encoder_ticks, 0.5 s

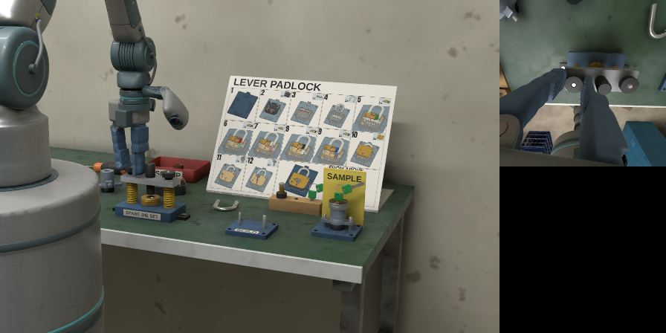R joints -14 37 118 -1 25 -162, 491 117 100, 0 -1 -100, -6 -100 1, 28. Torso joints 248. Base. Camera -743 -943 518, 82 51 -25, 53 -85 1
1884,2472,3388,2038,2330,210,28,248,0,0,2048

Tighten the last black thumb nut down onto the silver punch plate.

1879,2465,3402,2041,2320,491,23,248,0,0,2048
